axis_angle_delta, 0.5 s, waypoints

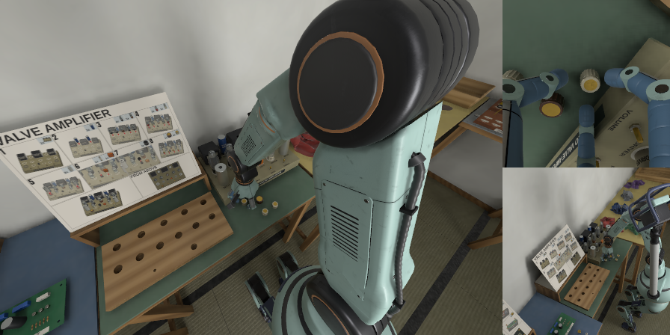R 336 19 37, 5 0 -100, 100 2 5, 44, tips 0 -29 147, 26 15 146, -26 15 146. Base. Camera 43 170 629, 55 -34 -77, -52 -85 0

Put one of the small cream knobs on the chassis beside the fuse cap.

position: 0.0 0.2 -1.8; rotation: 0.56 0.00 0.83 0.2; gripper: 2.6; thumb: 0.0 1.0 0.0; index: -0.7 -0.4 0.0; middle: 0.7 -0.4 0.0
base: 0.0 0.0 0.0
